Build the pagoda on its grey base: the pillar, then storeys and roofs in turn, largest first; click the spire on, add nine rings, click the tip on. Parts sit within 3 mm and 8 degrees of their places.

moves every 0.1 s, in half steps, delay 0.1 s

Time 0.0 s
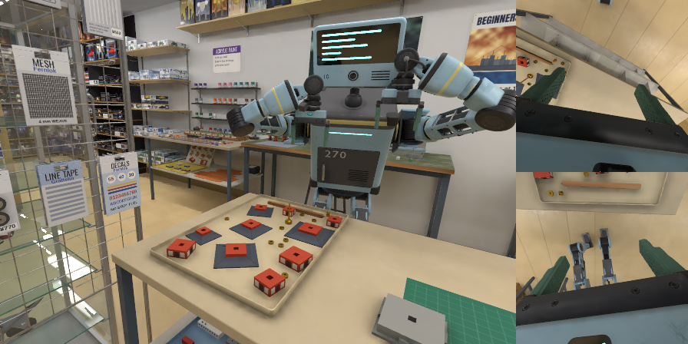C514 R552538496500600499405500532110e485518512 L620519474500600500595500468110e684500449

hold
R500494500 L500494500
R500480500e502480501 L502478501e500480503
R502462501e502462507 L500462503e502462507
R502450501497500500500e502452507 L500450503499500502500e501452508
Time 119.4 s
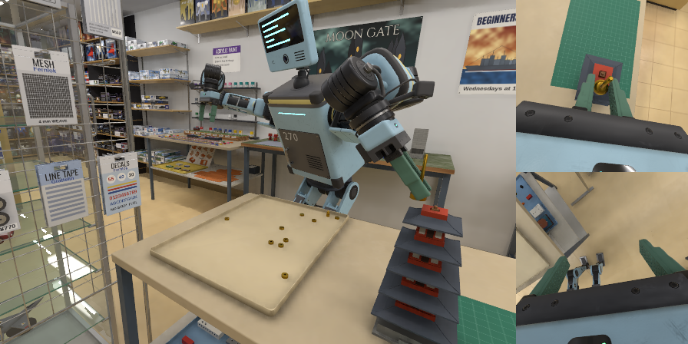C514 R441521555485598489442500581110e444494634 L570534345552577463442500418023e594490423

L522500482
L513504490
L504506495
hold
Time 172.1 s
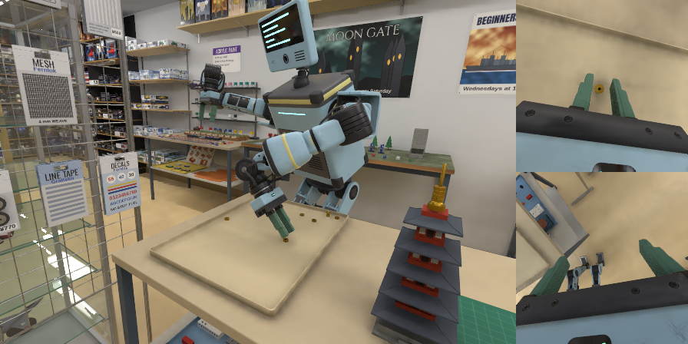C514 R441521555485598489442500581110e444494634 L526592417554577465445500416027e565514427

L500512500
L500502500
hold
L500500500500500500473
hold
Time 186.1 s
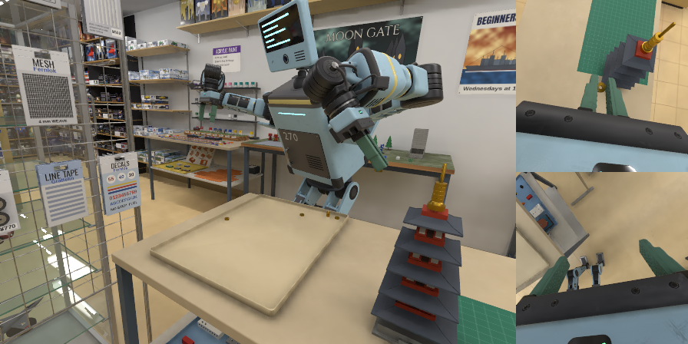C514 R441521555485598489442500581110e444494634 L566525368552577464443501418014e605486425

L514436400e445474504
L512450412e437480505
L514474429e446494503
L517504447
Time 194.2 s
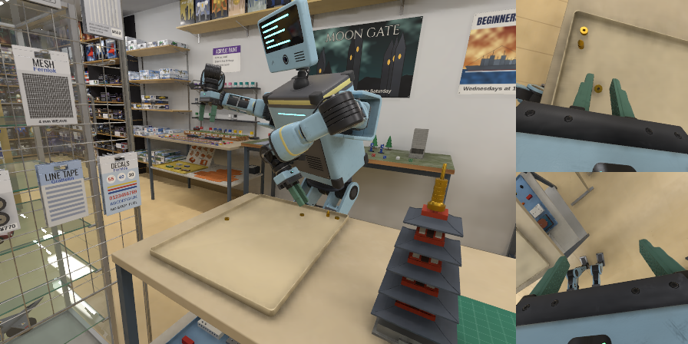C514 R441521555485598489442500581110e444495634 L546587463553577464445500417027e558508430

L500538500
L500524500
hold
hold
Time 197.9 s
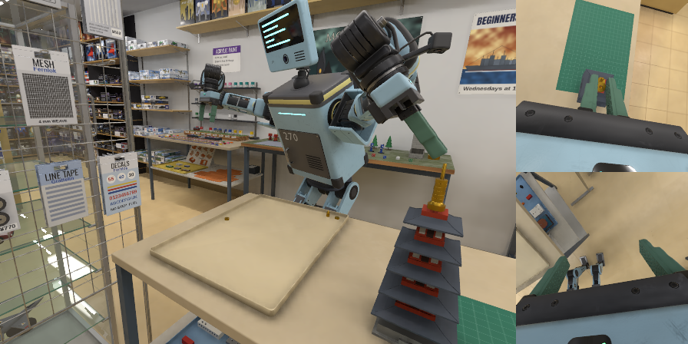C514 R441521555485598489442500581110e444494634 L572517344552577463442500419014e592485425

hold
hold
hold
L504500495
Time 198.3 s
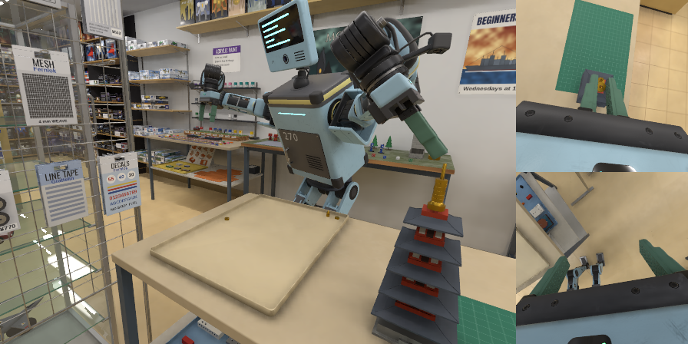C514 R441521555485598489442500581110e444494634 L572517345552577463442500419014e591485425

L510500490
L514500489
L513500490
L508502494
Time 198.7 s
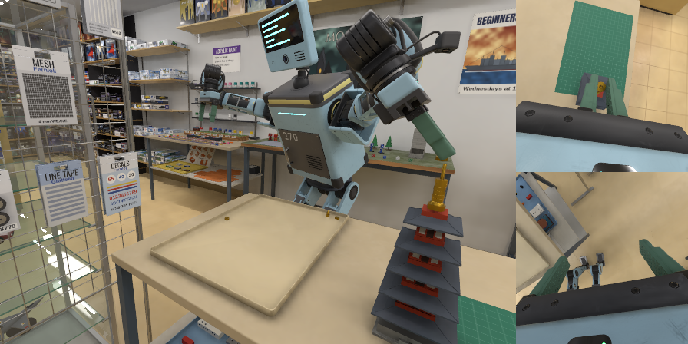C514 R441521555485598489442500581110e444494634 L574517342552577463442500419014e591485424

L503504497
hold
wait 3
L500502500
L500504500
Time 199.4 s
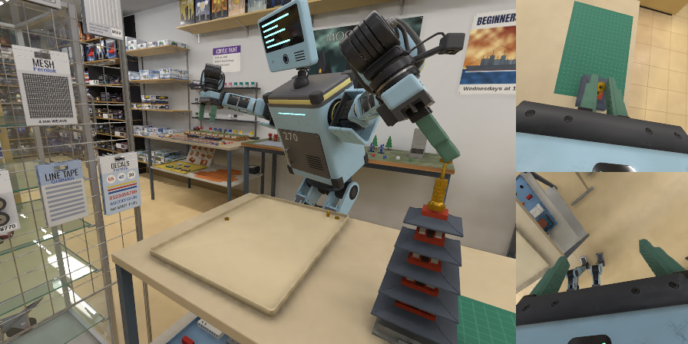C514 R441521555485598489442500581110e444494634 L574518342552577463442500419014e591486424

L500506500
L500508500
L500510500
L500512500
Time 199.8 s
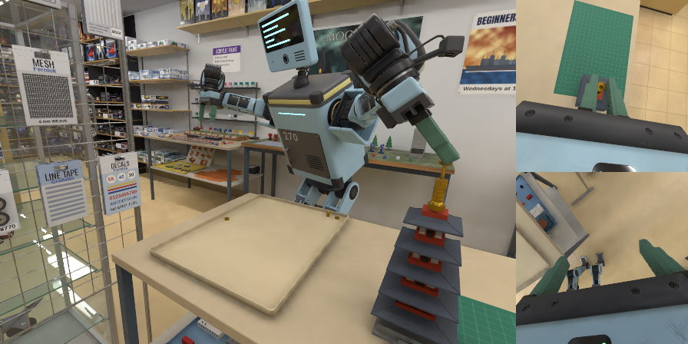C514 R441521555485598489442500581110e444494634 L574519342552577463442500419014e592486424

L500512500
L500512500
L500512500
L500510500
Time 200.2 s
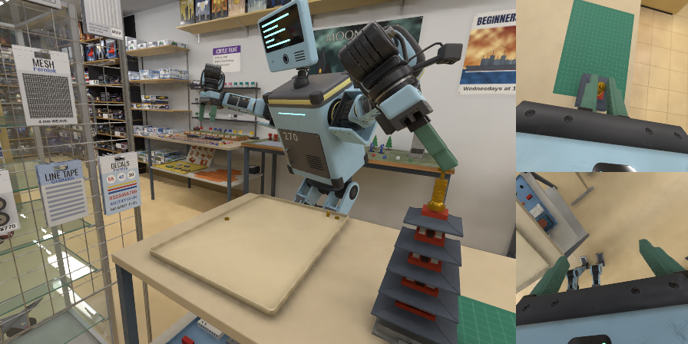C514 R441521555485598489442500581110e444494634 L574522342552577463442500419014e593487424

L500510500
L500512500
L500512500e503496503
L500508500e500498500
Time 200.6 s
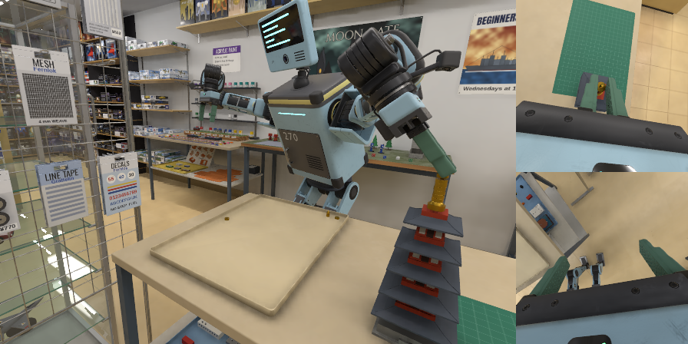C514 R441521555485598489442500581110e444494634 L574524342552577463442500419014e593488424

L500500500e500502500
hold
hold
hold
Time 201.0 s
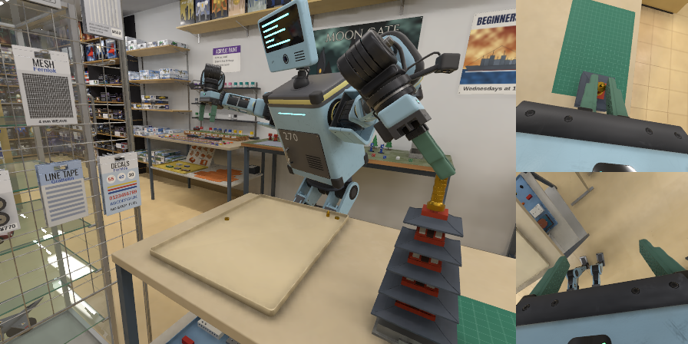C514 R441521555485598489442500581110e444494634 L574524342552577463442500419014e593488424

hold
hold
L500500500500500500513
hold
hold
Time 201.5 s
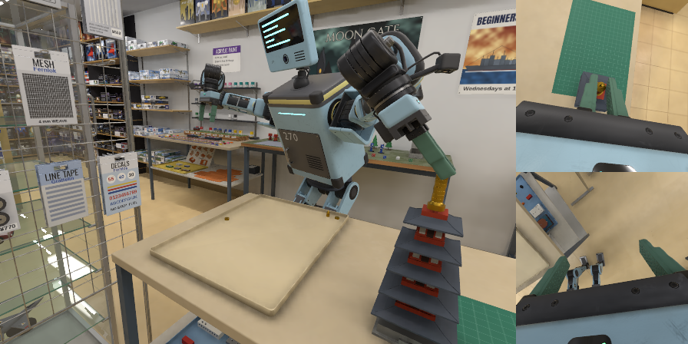C514 R441521555485598489442500581110e444494634 L574524342552577463442500419027e593488424

hold
L499498502
L487486510
L472476521
L452484543500502500500
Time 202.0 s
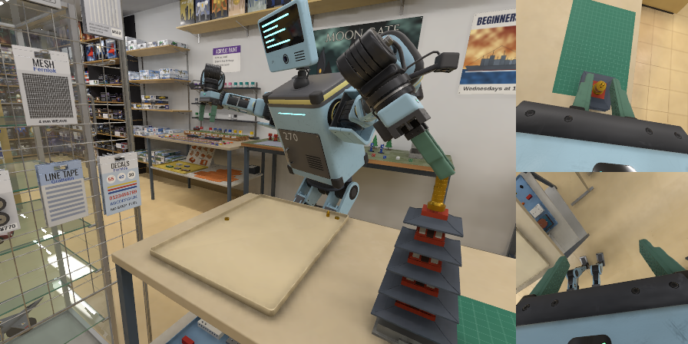C514 R441521555485598489442500581110e444494634 L573522344552577463442500419027e593486424

L436504566500504500500
L427528580502504501500
L424544587502504501500e498504499
L422552589500504500500e487504500
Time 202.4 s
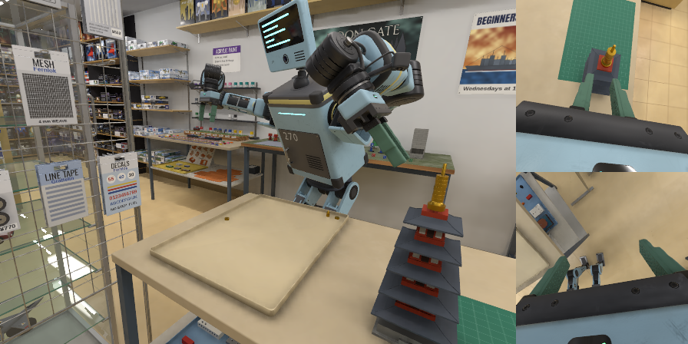C514 R441521555485598489442500581110e444494634 L559525358551577461440500420027e594486424

L421552590500504500500e474506500
L421552590502504501500e466508501
L421552590502506501500e453510500
L421554590503506500500e445510504
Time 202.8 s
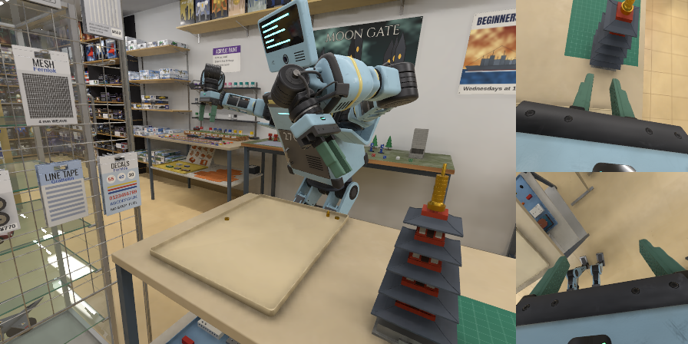C514 R441521555485598489442500581110e444494634 L542536378549577459437499423027e587488424

L421554590503504500500e437512508
L421552590500504500500e429514511
L422550589500506500500e429520514
L422550589502506501500e424516520
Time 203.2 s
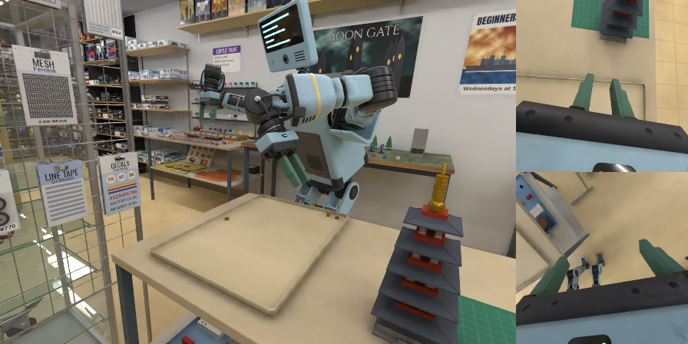C514 R441521555485598489442500581110e444494634 L524547398548576457433500425027e572491427

L424554590502504501500e418510528
L421548590502504501500e414504538
L422552589500506500500e413520543
L422550589500506500500e415532547
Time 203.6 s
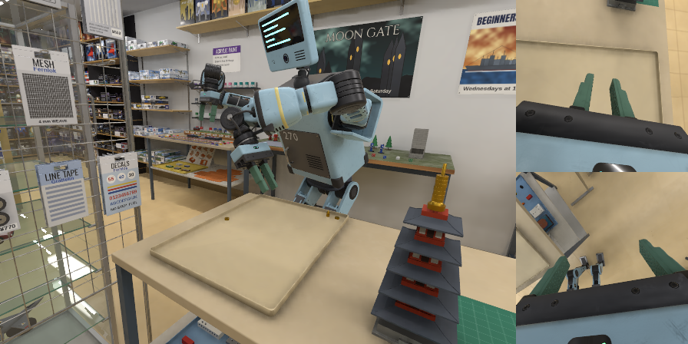C514 R441522555485598490442500581110e444495634 L507559417546577456431500428027e553494434

L422550589500506500500e417536554
L422552589500506500500e418540562
L424552587500506500500e422542570
L429552581500506503500
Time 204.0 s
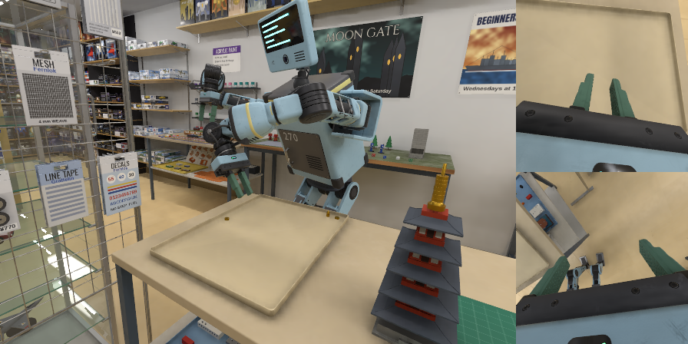C514 R441521555485598489442500581110e444494634 L490570437544576453428500431027e535503448

L437556570
L458554545500504500500
L478546524
L494528508
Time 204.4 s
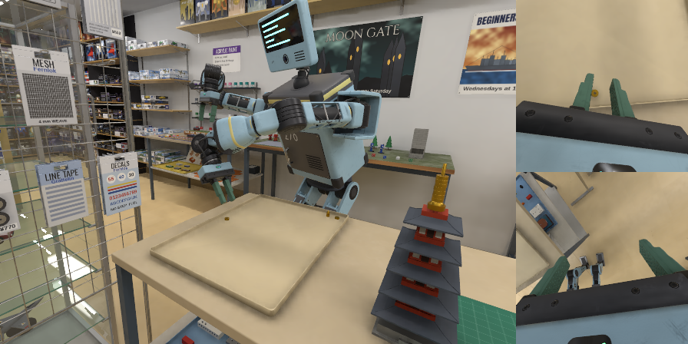C514 R441521555485598489442500581110e444494634 L479581450543577452426500433027e526513460

L499510502
hold
hold
L503522500
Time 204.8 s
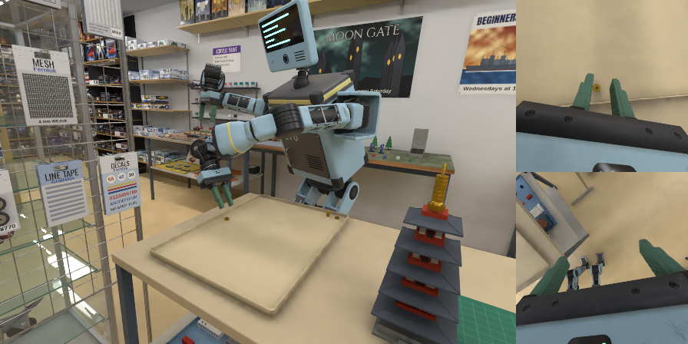C514 R441521555485598489442500581110e444494634 L478584451543577452425500433027e525513461

L507542498
L506548499
L501540498
L500524500
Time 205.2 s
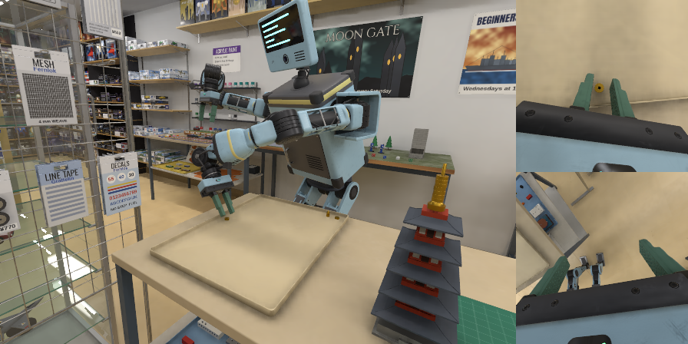C514 R441521555485598489442500581110e444494634 L479593451543577452425500433027e525519462

L503508500
Le497494500
hold
hold
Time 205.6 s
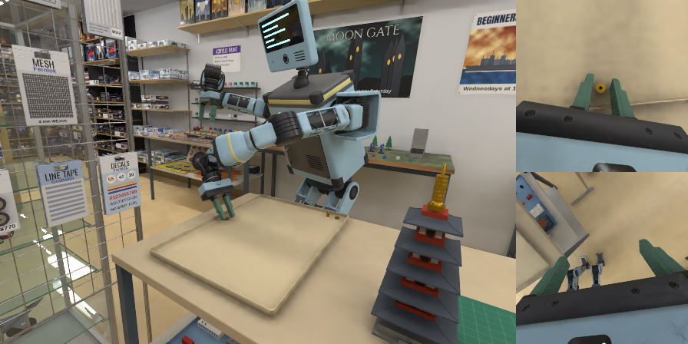C514 R441521555485598489442500581110e444495634 L480594451543577452425500433027e525519462

L500500500500500500473
hold
hold
hold
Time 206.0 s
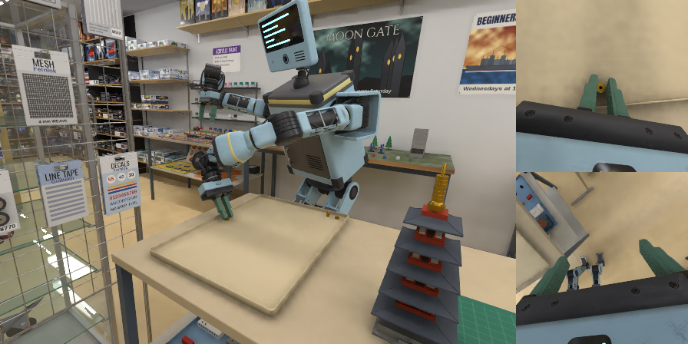C514 R441521555485598489442500581110e444494634 L480594451543577452425500433014e525519462

L500496500
L501478498
L506456492
L525436469500498500500
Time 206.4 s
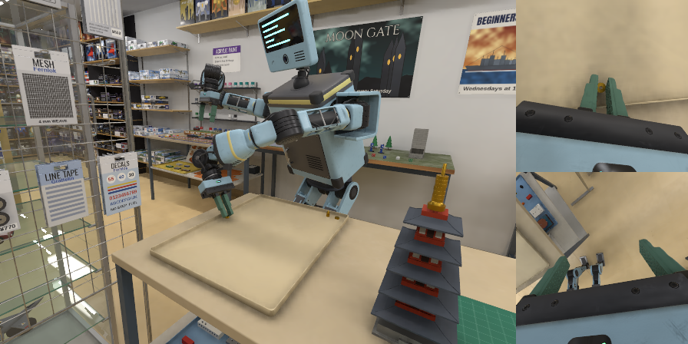C514 R441521555485598489442500581110e444495634 L480589450542577452425499433014e526516460

L546430447500496500500
L562430427e562436424
L573434417501494498500e574438426
L576436413501492498500e580448431
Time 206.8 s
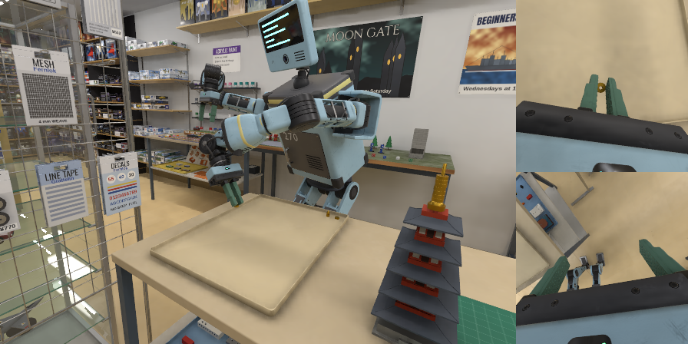C514 R441521555485598489442500581110e444494634 L493574435543577453427499431014e539503444

L575438411501494498500e581456439
L575438411500496500500e581456448
L576438413500494500500e586458454
L576436413500494500500e582464463
